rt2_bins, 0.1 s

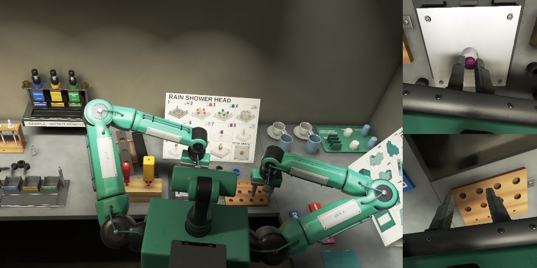R 342 -252 115, 1 0 -100, 0 100 0, 50. L 421 20 92, -1 0 -100, 7 100 0, 16. Base. Camera -611 53 1306, 73 -3 -69, 5 -99 9

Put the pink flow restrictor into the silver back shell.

0 128 128 128 128 128 128 139 128 128 128 128 128 128 190 128 128 128
